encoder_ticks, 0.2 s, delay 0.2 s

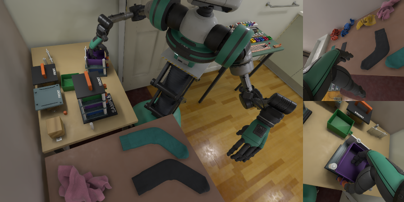R joints -36 50 39 131 46 -91 51, 296 -433 910, -23 20 -95, 71 -63 -30, 61, tips 14 7 124, 24 82 125, 6 83 125, -10 40 66, -22 40 59. L joints -2 44 39 127 56 -98 3, 380 432 1045, 0 0 -100, -100 0 0, 96, tips 15 12 123, 21 -106 124, 4 -106 126, -13 -107 122, -28 -104 102. Torso joints 295. Base. Camera 833 205 1599, -56 -22 -80, -58 80 18
1634,2613,2497,3540,2575,1015,2629,61,14,7,124,24,82,125,6,83,125,-10,40,66,-22,40,59,2027,2549,2494,3491,2689,928,2082,96,15,12,123,21,-106,124,4,-106,126,-13,-107,122,-28,-104,102,295,0,0,2048

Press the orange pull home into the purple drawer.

1628,2605,2471,3524,2562,1038,2625,47,15,13,125,24,84,125,6,84,125,-10,40,66,-22,40,60,2031,2553,2488,3493,2688,927,2088,96,15,12,123,21,-106,124,4,-106,126,-13,-107,122,-28,-104,102,294,0,0,2048
